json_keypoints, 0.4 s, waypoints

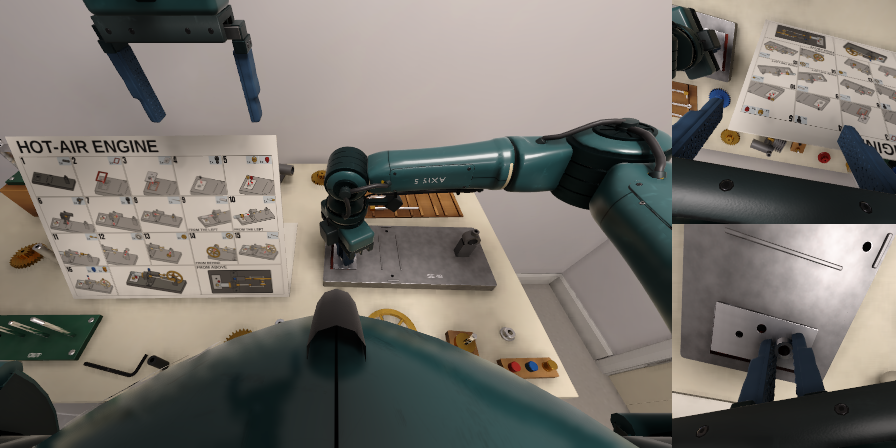R 395 -18 38, 0 -1 -100, -88 -47 1, 17. L 409 158 335, 0 0 -100, 0 100 0, 110. Base. Head 0 50. Camera 106 0 483, 64 0 -77, 0 -100 0
{"right": {"points": [395.9, -17.1, 158.1, 411.6, -9.8, 38.0, 379.1, -27.1, 38.3]}, "left": {"points": [408.8, 158.5, 455.3, 408.7, 223.4, 335.3, 409.0, 93.4, 335.4]}, "base": [0.0, 0.0, 0.000], "head": [0.001, 0.874]}

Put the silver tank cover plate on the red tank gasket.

{"right": {"points": [395.7, -20.7, 161.1, 406.3, -13.1, 41.4, 388.3, -22.6, 40.9]}, "left": {"points": [409.6, 158.2, 454.8, 409.4, 223.1, 334.7, 409.7, 93.1, 334.8]}, "base": [-0.6, 0.0, 0.000], "head": [0.014, 0.868]}
